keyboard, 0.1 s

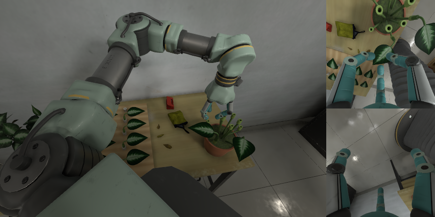R 475 500 -182, 0 100 0, -65 0 76, 142, tips 0 -82 147, 71 41 147, -71 41 147. L 185 398 351, -1 100 0, 88 1 -47, 31, tips 0 23 146, 21 -12 146, -21 -12 147. Base. Head 40 46. Camera 700, 0 72 69, 100 0 0

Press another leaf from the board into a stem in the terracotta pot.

L> a27 f4 w7 q4 x1
